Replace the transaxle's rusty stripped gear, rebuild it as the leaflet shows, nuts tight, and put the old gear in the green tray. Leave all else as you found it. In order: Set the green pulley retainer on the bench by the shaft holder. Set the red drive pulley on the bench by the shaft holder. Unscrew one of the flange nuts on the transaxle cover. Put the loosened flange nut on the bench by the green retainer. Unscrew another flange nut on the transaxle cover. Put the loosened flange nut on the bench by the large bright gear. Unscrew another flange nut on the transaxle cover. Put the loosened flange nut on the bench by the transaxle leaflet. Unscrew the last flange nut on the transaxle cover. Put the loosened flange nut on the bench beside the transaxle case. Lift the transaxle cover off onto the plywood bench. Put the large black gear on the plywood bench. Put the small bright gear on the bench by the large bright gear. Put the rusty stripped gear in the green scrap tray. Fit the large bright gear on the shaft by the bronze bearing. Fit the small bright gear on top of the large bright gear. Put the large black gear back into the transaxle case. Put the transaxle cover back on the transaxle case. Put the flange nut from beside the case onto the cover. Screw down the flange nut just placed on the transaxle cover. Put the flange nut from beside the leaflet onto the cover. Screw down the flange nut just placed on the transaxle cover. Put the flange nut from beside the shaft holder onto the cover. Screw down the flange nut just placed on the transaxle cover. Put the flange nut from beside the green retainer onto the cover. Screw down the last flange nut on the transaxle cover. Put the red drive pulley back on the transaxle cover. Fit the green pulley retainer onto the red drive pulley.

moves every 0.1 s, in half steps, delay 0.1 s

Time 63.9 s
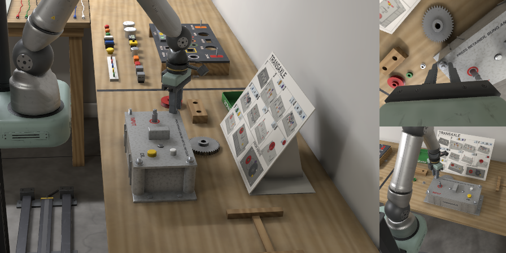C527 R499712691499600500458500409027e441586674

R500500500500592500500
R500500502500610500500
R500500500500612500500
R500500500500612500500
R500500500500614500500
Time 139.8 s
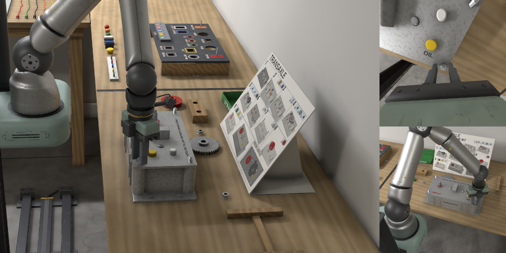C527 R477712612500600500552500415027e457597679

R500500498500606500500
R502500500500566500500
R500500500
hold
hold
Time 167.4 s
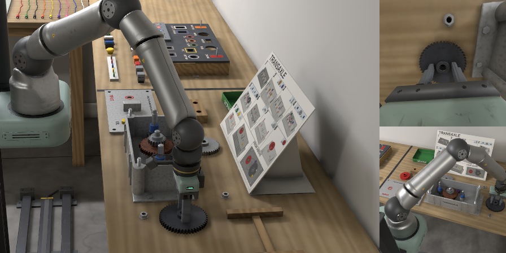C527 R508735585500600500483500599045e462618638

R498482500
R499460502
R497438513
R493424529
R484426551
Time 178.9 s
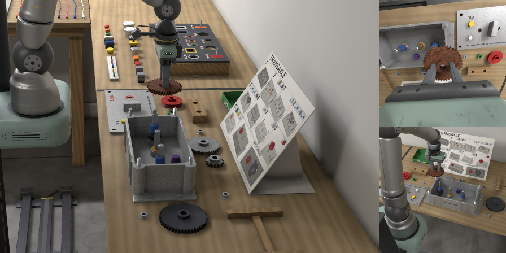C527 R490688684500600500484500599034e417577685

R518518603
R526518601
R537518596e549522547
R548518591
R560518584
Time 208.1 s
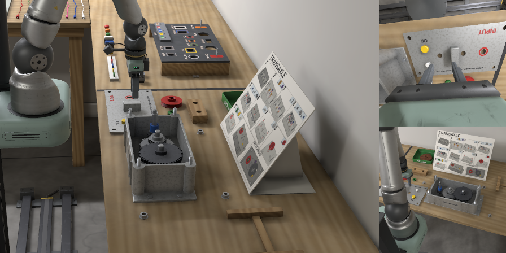C527 R465719731500600499485501599045e427582701

R491542537
R494524516
hold
R500500500
hold
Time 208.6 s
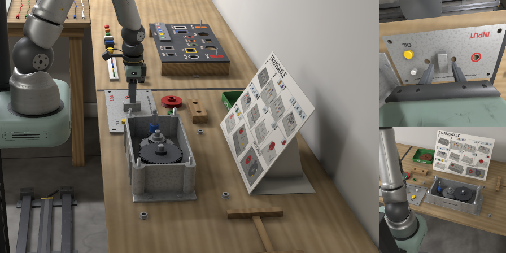C527 R463727738500600500484500599045e433587710

R500502500
R500516500
R500530500
R500532502500498500500
R500528500
R500520500
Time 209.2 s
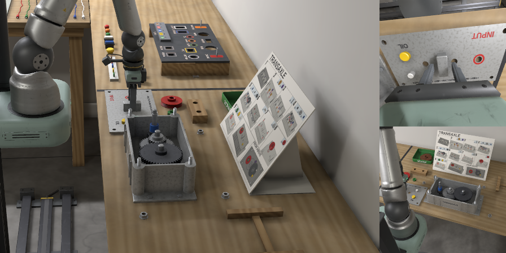C527 R463731739500600500484500599045e437590713

R500510500
hold
hold
R502500500500500500460
R500500500500500500460
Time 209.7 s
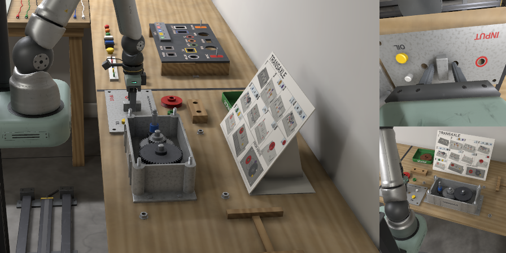C527 R463735739500600500483500599045e439592715

R500500500500500500464
hold
hold
hold
R500490500
R500476500
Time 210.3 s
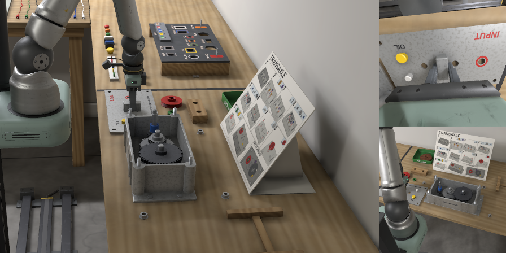C527 R463735739500600500484500599026e439592715

R501448498
R502424493
R504402484
R508396473
R512404460
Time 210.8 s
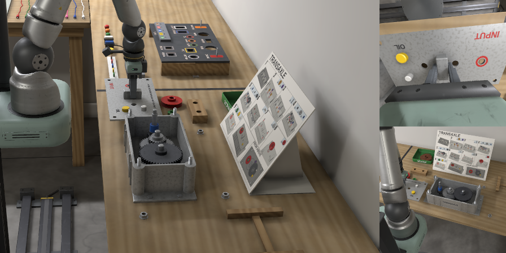C527 R463720737500600500483500599026e429583705

R517414446
R520424431
R523436420500502498500
R525448413
R528460408
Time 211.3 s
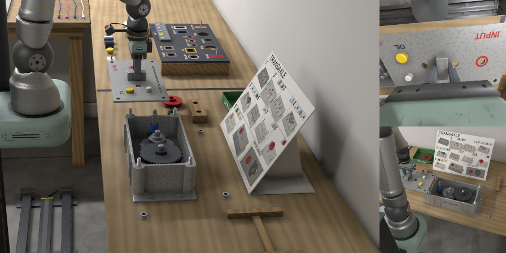C527 R468698720500600500483500599026e411576689

R527470404
R529476402
R529482402
R531488401
R531492401
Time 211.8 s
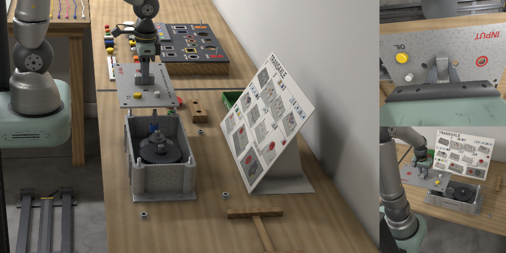C527 R475691694500600500483500599026e406575683

R528492400
R528494400
R529500402
R531506401
R528510406
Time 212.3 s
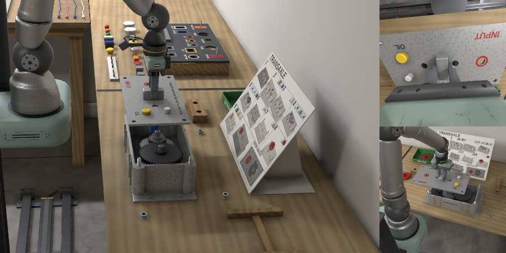C527 R484691667500600501483500599026e414576680

R520522425
R514530451
R508524475498500500500
R502512493
R499502502
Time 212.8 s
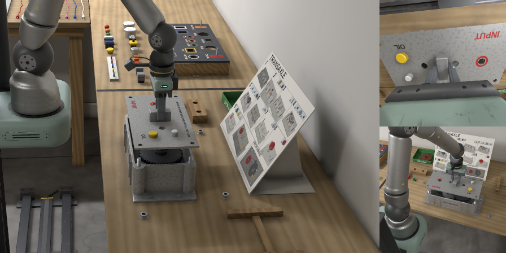C527 R489698649500600500484500599026e426579676

hold
hold
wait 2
R500496502
R500500502
R498504500
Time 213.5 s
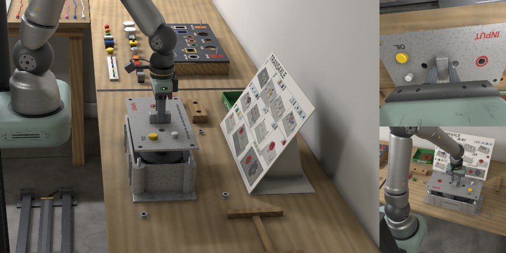C527 R489699649500600500484500599026e427580676

R498506500
R500504500
R500504500
R500504500
R498504500
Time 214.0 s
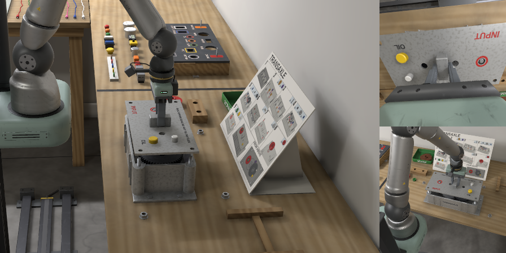C527 R489702649500600500484500599026e429581676

R500504500
R500504500
R500504500
R498506500
R498506500
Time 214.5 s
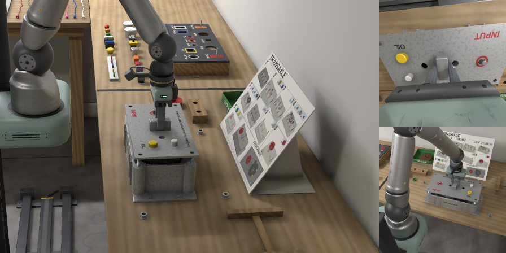C527 R489705649500600500484500599026e431581676

R500504500
R500504502
R500504500
R500504500502498500500
R500504500
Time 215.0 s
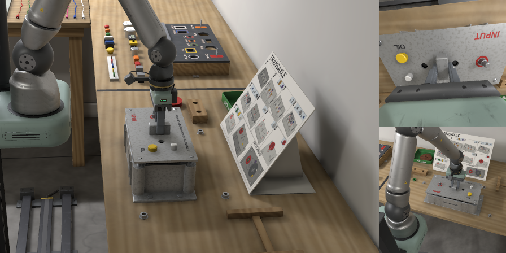C527 R489708649500600499484501599026e433582675

R500506500
R500506502
R500504502
R500502500
R500498500
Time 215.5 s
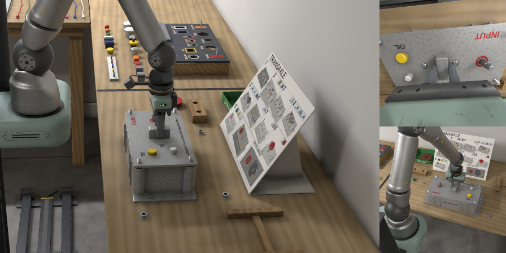C527 R489712649500600500484500599026e436584674

hold
hold
R500500500500500500517
hold
hold
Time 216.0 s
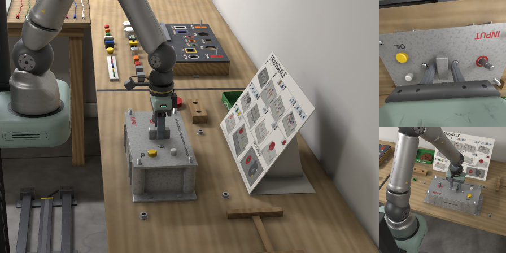C527 R489712649500600500484500599043e436584674

hold
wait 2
R500486500
R500472500
R500464500
R499462496500500500488
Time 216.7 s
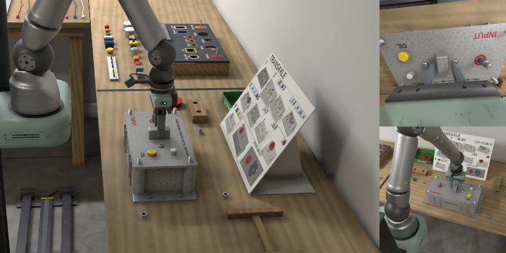C527 R489709649500600500484500599043e434583675

R498464478
R495472456
R492486428
R491496407
R489504400
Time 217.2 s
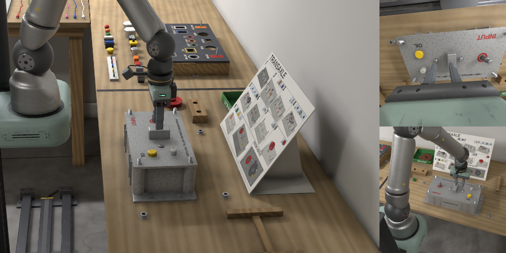C527 R488701642500600500484500599031e429581672

R489508400
R489512400498500500500
R490516402
R490522404
R490532405
